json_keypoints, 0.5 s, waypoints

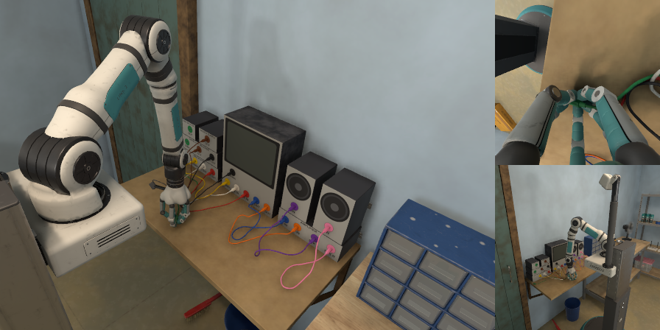R 399 131 15, -11 -9 -99, 83 -56 -4, 7, tips 0 -11 145, 10 -4 145, 6 10 144, -6 10 145, -22 -8 146. Base. Camera -96 -623 853, 63 55 -55, 69 -72 7
{"arm": {"points": [412.6, 141.8, 134.1, 387.8, 138.4, 16.0, 410.1, 123.4, 14.8], "thumb": [0.0, -11.3, 145.0], "index": [9.6, -4.1, 144.7], "middle": [6.0, 9.6, 144.5], "ring": [-6.2, 9.9, 145.4], "little": [-22.2, -7.6, 145.8]}, "base": [0.0, 0.0, 0.000]}

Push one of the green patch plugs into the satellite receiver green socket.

{"arm": {"points": [389.4, 144.5, 154.1, 373.8, 149.1, 34.5, 396.2, 133.5, 34.1], "thumb": [0.0, 7.1, 132.8], "index": [-13.7, 3.3, 128.0], "middle": [-8.0, -8.6, 128.8], "ring": [7.1, -14.3, 125.3], "little": [2.3, 0.9, 131.3]}, "base": [0.2, 0.0, 0.000]}
